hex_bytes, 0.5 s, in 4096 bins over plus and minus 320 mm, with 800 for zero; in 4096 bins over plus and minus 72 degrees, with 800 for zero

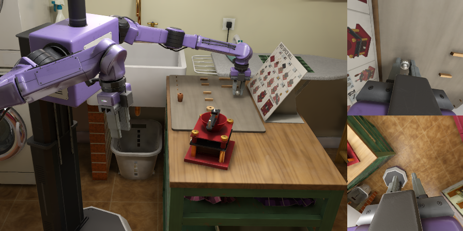R -122 551 918, 13 99 -5, -42 1 -91, 36. L 356 805 1749, 0 100 0, -100 0 1, 26. Base. Camera 851, 2 48 88, 100 -4 0

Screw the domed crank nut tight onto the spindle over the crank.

9815738C186F9A06A19E3ACB9136AC805800458FFC800800800
